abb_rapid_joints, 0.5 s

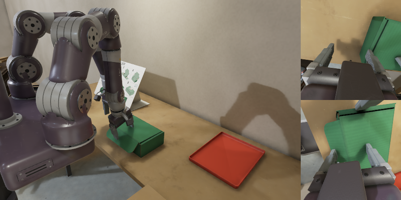R joints -32 29 40 109 3 -16 -64, 361 -6 876, 27 15 -95, 96 3 28, 85. L joints -6 18 59 83 5 20 3, 400 147 880, 1 -3 -100, 3 -100 3, 94. Torso joints 769. Base. Camera -101 -657 1396, 63 65 -41, 72 -69 2
T_ROB_R: MoveAbsJ [-31.8,28.5,40.3,108.7,3.1,-15.6,-64.3], vmax, fine, tool0;
T_ROB_R: g_MoveTo 85.0;
T_ROB_L: MoveAbsJ [-5.9,18.0,58.9,82.6,5.1,19.5,3.1], vmax, fine, tool0;
T_ROB_L: g_MoveTo 94.0;
Set_torso [768.8];
Set_base [0.0,0.0,0.0];

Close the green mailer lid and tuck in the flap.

T_ROB_R: MoveAbsJ [-30.1,26.1,37.9,108.9,0.4,-12.5,-63.4], vmax, fine, tool0;
T_ROB_L: MoveAbsJ [-6.7,19.3,58.7,82.2,0.4,19.2,8.6], vmax, fine, tool0;
